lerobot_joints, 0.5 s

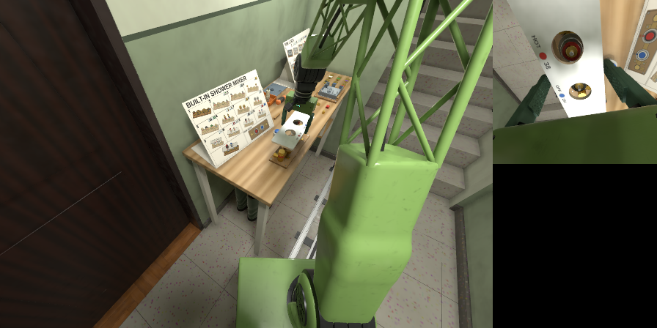R joints -1 22 121 1 37 30, 674 7 141, 0 1 -100, 50 87 1, 95. Torso joints 573. Camera 18 197 641, 66 2 -75, 3 -100 0
{"j1.pos": -0.5, "j2.pos": 22.1, "j3.pos": 121.3, "j4.pos": 0.7, "j5.pos": 36.7, "j6.pos": 30.0, "grip.pos": 92, "t1.pos": 572.6}

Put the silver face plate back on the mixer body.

{"j1.pos": 0.1, "j2.pos": 24.8, "j3.pos": 121.5, "j4.pos": -0.2, "j5.pos": 33.7, "j6.pos": 33.2, "grip.pos": 82, "t1.pos": 572.7}
